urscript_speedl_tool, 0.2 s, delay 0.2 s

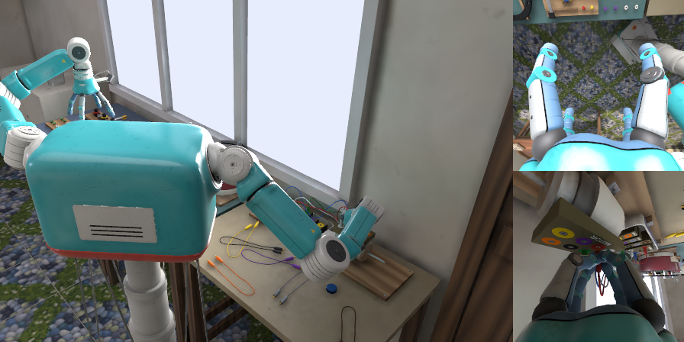R 332 892 1172, -5 76 65, -73 -47 49, 2, tips 0 -2 120, 5 0 123, 0 13 120, -13 0 120. L -557 572 1367, 0 100 1, 100 0 -5, 126, tips 0 73 123, 73 0 123, 0 -73 123, -73 0 123. Base. Camera 1046, 1 50 87, 100 -2 0

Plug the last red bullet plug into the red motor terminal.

speedl(in_tool([0.010, -0.013, 0.019, 0.00, 0.00, 0.00]), a=5) # right
rq_move(255) # right
set_thumb([0.000, 0.000, 0.000]) # right
set_index([0.000, 0.000, 0.000]) # right
set_middle([0.000, 0.000, 0.000]) # right
set_ring([0.000, 0.000, 0.000]) # right
speedl(in_tool([0.000, 0.000, 0.000, 0.00, 0.00, 0.00]), a=5) # left
rq_move(0) # left
set_thumb([0.000, 0.000, 0.000]) # left
set_index([0.000, 0.000, 0.000]) # left
set_middle([0.000, 0.000, 0.000]) # left
set_ring([0.000, 0.000, 0.000]) # left
set_base([0.000, 0.000, 0.00])
